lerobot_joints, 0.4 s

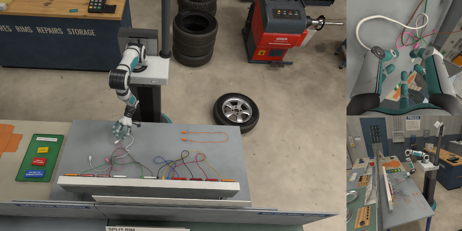R joints 5 64 140 17 -73 46, 432 -102 930, 68 -34 -65, 21 -76 61, 50, tips 0 -33 147, 31 -10 146, 20 27 146, -19 26 147, -31 -10 146. Torso joints 895. Base. Camera 1194 247 2393, -55 1 -84, -4 100 4
{"j1.pos": 5.1, "j2.pos": 64.4, "j3.pos": 140.2, "j4.pos": 16.9, "j5.pos": -72.5, "j6.pos": 45.5, "grip.pos": 32, "thumb_x.pos": 0.0, "thumb_y.pos": -33.1, "thumb_z.pos": 146.9, "index_x.pos": 31.3, "index_y.pos": -9.9, "index_z.pos": 146.5, "middle_x.pos": 19.7, "middle_y.pos": 26.7, "middle_z.pos": 146.3, "ring_x.pos": -19.2, "ring_y.pos": 26.5, "ring_z.pos": 146.9, "little_x.pos": -31.0, "little_y.pos": -9.8, "little_z.pos": 146.5, "t1.pos": 894.7, "forward.pos": 0.0, "left.pos": 0.0, "turn_left.pos": 0.0}

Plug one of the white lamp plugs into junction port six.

{"j1.pos": 0.5, "j2.pos": 63.1, "j3.pos": 139.0, "j4.pos": 32.6, "j5.pos": -67.7, "j6.pos": 51.7, "grip.pos": 32, "thumb_x.pos": 0.0, "thumb_y.pos": -33.1, "thumb_z.pos": 147.0, "index_x.pos": 31.4, "index_y.pos": -9.9, "index_z.pos": 146.4, "middle_x.pos": 19.8, "middle_y.pos": 26.8, "middle_z.pos": 146.2, "ring_x.pos": -18.6, "ring_y.pos": 25.9, "ring_z.pos": 146.7, "little_x.pos": -31.2, "little_y.pos": -9.8, "little_z.pos": 146.5, "t1.pos": 894.7, "forward.pos": -0.1, "left.pos": -0.1, "turn_left.pos": 0.0}
